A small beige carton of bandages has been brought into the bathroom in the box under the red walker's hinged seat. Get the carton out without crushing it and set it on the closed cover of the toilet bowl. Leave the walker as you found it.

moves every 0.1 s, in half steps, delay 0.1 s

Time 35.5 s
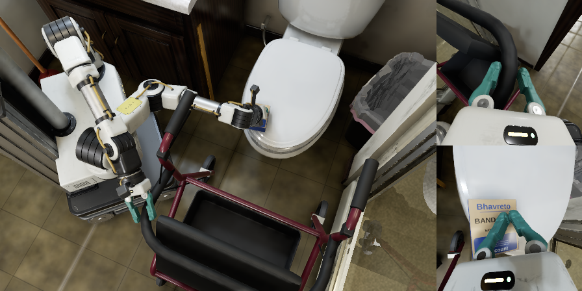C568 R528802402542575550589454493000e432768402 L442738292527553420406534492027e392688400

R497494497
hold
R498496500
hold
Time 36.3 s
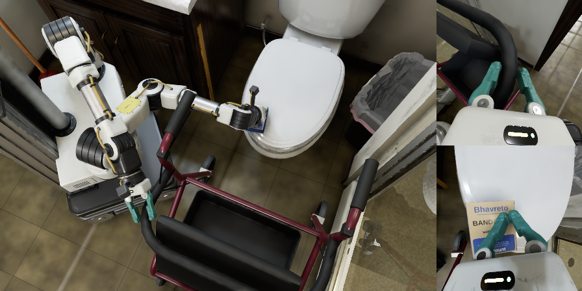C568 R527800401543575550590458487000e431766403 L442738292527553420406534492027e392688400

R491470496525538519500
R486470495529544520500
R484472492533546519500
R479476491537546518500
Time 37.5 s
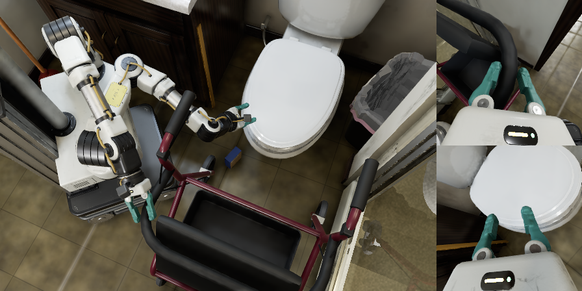C568 R514790395571546553537540416055e417744412 L442738292527553420406534492027e392688400

R474508486551534508500
R474510488553532508500
R474512488553530508500
R476516487555530507500
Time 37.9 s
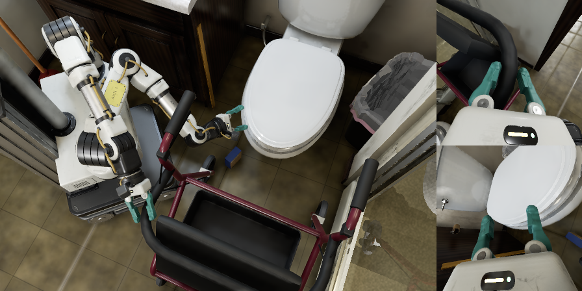C568 R508793392581530550514573433056e416737412 L442738292527553420406534492027e392688400

R478520487557528505500
R481524488559524504500
R485530489556522503500
R492538494556518501500
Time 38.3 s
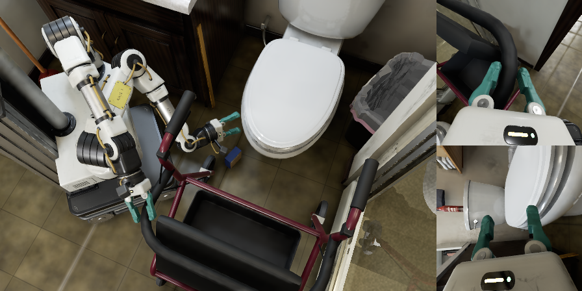C568 R504798389590513542501595469056e422736410 L442738292527553420406534492027e392688400

R497542497549514500500
R504540501537508499500
R507534502524504498500
R505518503512502499500
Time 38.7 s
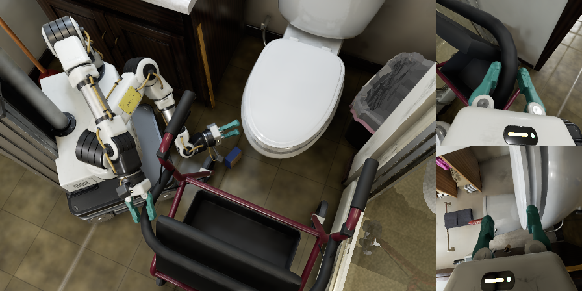C568 R505807389593500538501600498056e430744407 L442738292527554420406534492027e392688400

R500506502
hold
hold
R495500497493500504500
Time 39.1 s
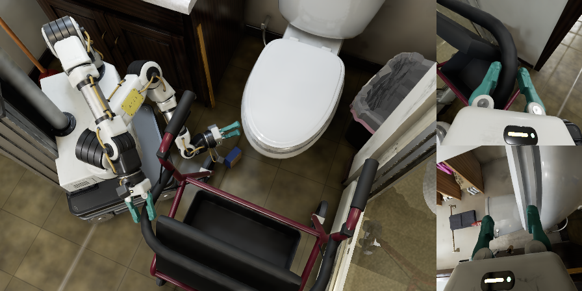C568 R505808389593500537500600500056e431744407 L442738292527553420406534492027e392688400

R492506494482498509500
R491514490468498512500
R489522488459496516500
R488526484453494520500
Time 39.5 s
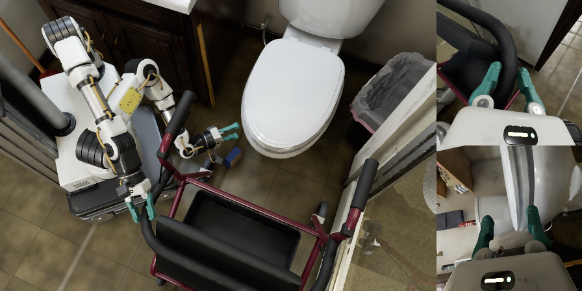C568 R504812387591516537492597478056e427743409 L442738292527553420406534492027e392688400

R487530481447490521500
R488532478446486521500
R493534479447484521500
R495534479447480521500
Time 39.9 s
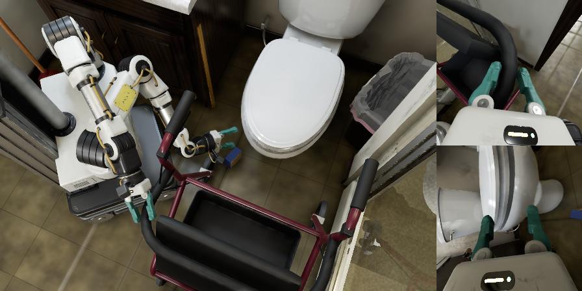C568 R502819382583544534482579441056e423742410 L442738292527553420406534492027e392688400

R495534479450478522500
R495536479450474522500
R497534478454472522500
R499530480458472523500
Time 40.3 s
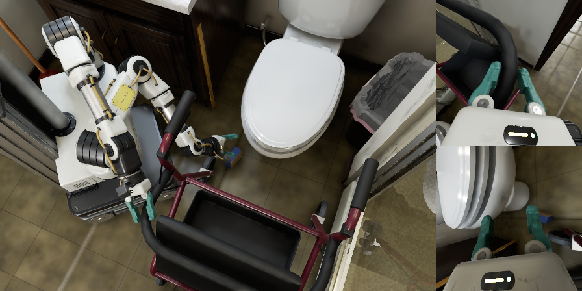C568 R501827378568568528486549414056e423745410 L442738292527553420406534492027e392688400

R498528482464476521500
R499520488475480514500
R500512492484486510500
hold
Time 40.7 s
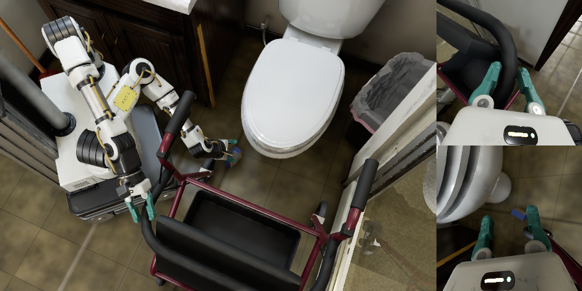C568 R501832374555580522495529405056e425747409 L442738292527553420406534492027e392688400

hold
R498498500
hold
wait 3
Re494506501 Le496506501
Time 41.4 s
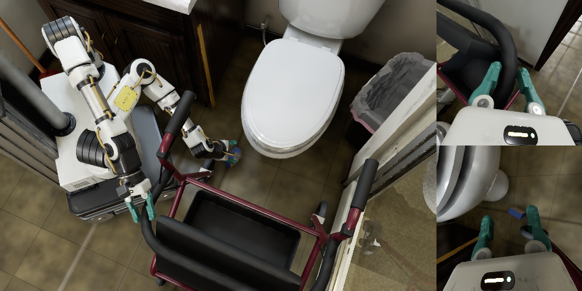C568 R501832374555581522495529404056e425748409 L442738292527553420406534492027e392688400

R500496502e493508504 L498496500e494512501
Re495506503 Le492516502
Re494506501 Le492520500
Re494508501 Le490524502
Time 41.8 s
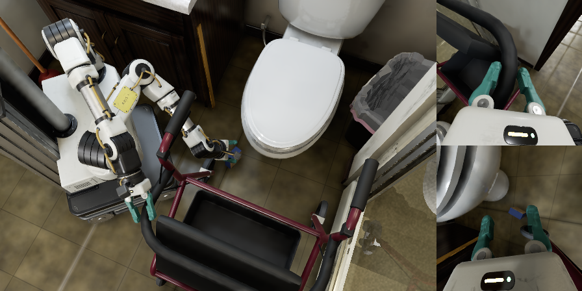C568 R501832374555581522495529404056e424749410 L442738292527554420406534492027e391691400

Re494508501 Le490530502
Re492508502 Le490532502
R498496500e492510500 Le490534502
Re492510500 Le492536502
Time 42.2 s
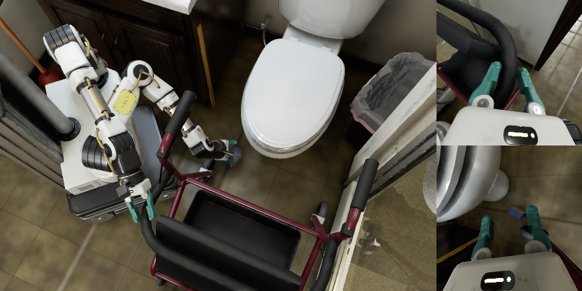C568 R501832374555581522495529404056e423751410 L442738292526554420406534492027e389698400

Re492512500 Le492538502
Re491512498 Le494540501
Re489512498 Le494540499
R500498500e489514498 Le496540499
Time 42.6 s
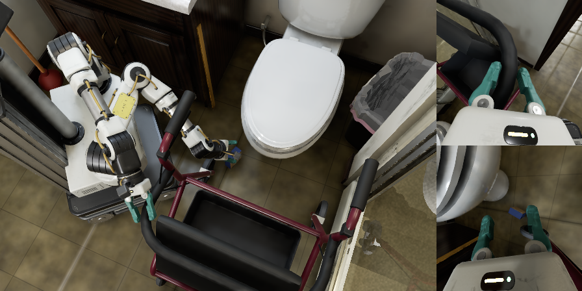C568 R501832374555581522495529404056e420754410 L442738292526554420406534492027e387707400

Re491514496 Le498540499
Re491512496 Le498536499
R500500500e491510498 Le498530499
Re493508498 L498498500e500524498
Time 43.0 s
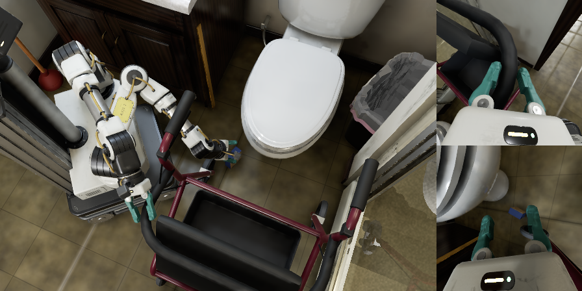C568 R501832374555581522495529404056e418756409 L442738292526554420406534492027e387715400

Le500518498
hold
hold
hold
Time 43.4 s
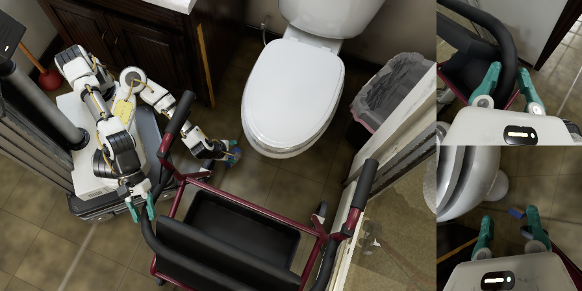C568 R501832374555581522495529404056e418757409 L442738292526554420406534492027e387717400

hold
R493508498493492506512
R488518495489484513500
R482532492482474521500
R477542489476466528500
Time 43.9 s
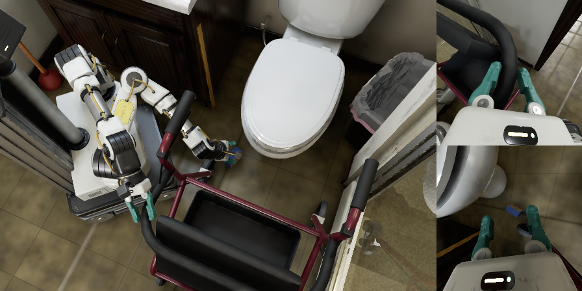C568 R500835374548585521501523403056e421759409 L442738292526554420406534492027e387717400

R472554488473458531500
R472562488471454532500
R473572492472450529500
R475578500475448525500e515566501
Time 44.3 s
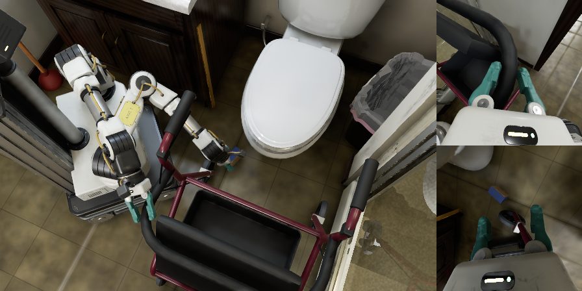C568 R494848371521597513530507405068e426768408 L442738292526554420406534492027e387717400

R482580509480450517500
R488582517486456512500
R494582526495462503500
R500580533503466495500
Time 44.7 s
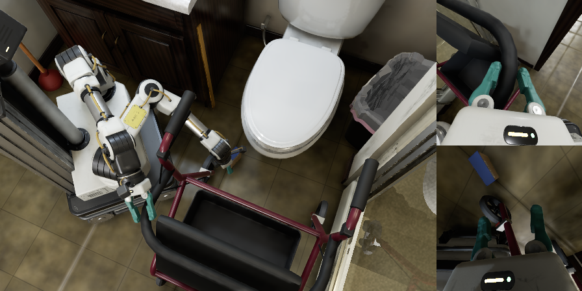C568 R491866374505600505561501421068e428781408 L442738292526554420406534492027e387718400

R508576539510472489500
R511574547515476484500
R516570550520482479500e500542492
R519566551525486475500e500544490
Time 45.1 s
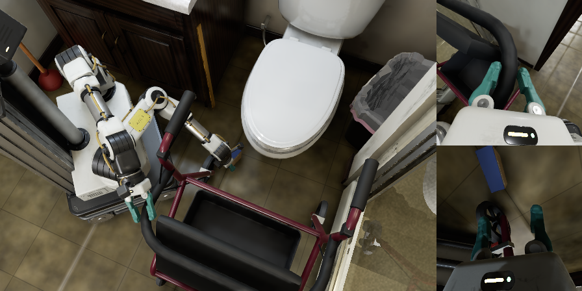C568 R492883383511598514576500435068e429790406 L442738292526554420406534492027e387718400

R517552545523492478500e505542486
R515536535519496483500
R509516520512498489500
R504502507
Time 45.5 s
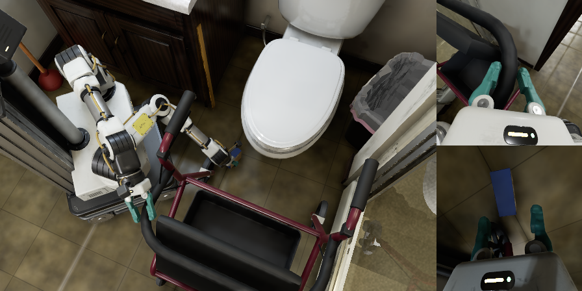C568 R495894391522593529580499440068e429797404 L442738292527553420406534492027e387717400

hold
hold
hold
hold
R504510507499506502500
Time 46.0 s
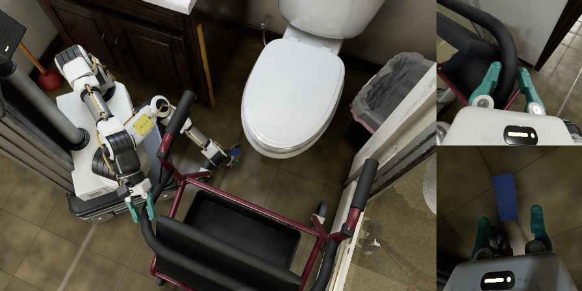C568 R496894391523593530580499440068e429797404 L442738292527553420406534492027e387717400

R507522513499510502500
R510530516499510502500
R510530514497508503500
R510530516499506502500
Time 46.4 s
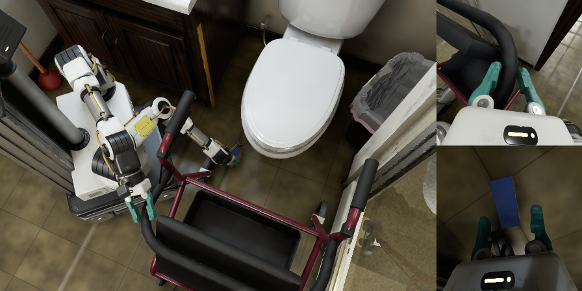C568 R497900394523593527576500435068e431800402 L442738292527553420406534492027e387717400

R512530516498506500500
R512528514
R509524512e517512486
R506514507
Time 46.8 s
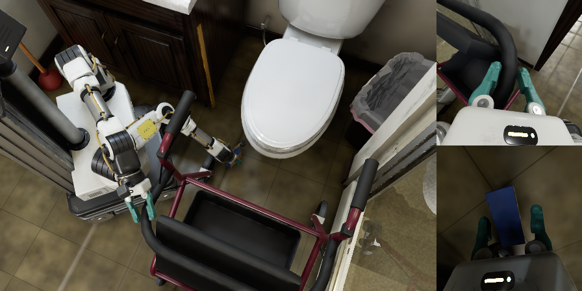C568 R500907397523594525574500433068e434803399 L442738292527553420406534492027e387718400

hold
hold
R500496500500500500464
hold
hold
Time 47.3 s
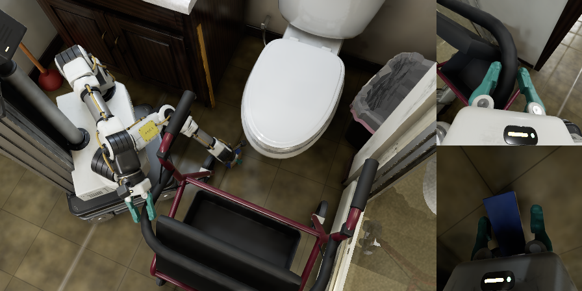C568 R500908398523594525574500433068e435803398 L442738292527553420406534492027e387718400

hold
hold
hold
R500496500
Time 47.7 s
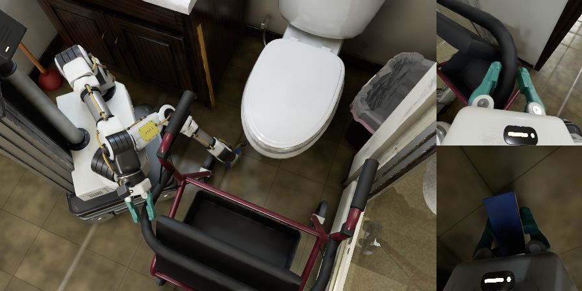C568 R500908398523594525574500433034e435803398 L442738292527553420406534492027e387718400

R497480495
R491460490500500500497
R486446483
R482444478
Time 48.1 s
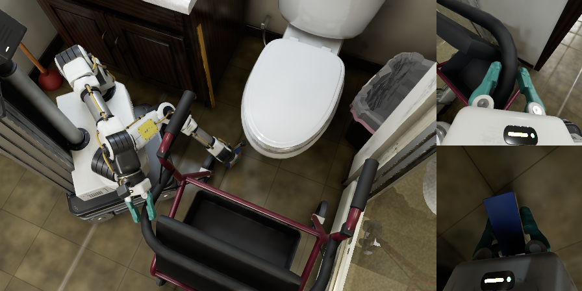C568 R499902396523594525574500433034e433798402 L442738292527553420406534492027e387718400

R481450474
R482462478
R489476488
hold
